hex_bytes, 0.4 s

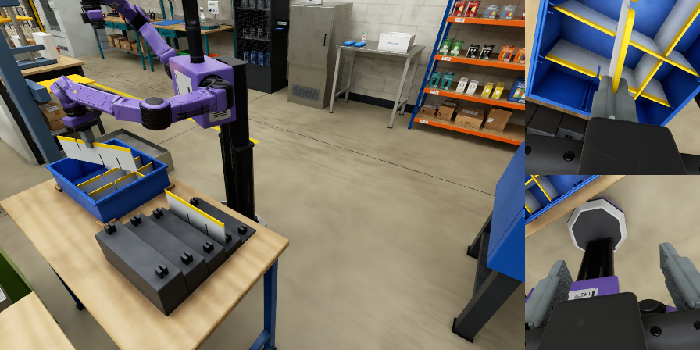R -669 218 1276, 0 100 0, -57 0 82, 94. L -661 516 945, 5 100 -2, 38 0 92, 4. Base. Camera 763, 0 57 82, 100 1 0

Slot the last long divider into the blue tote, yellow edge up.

8008008008008008000009AA8618A08127FDA76FEE800800800
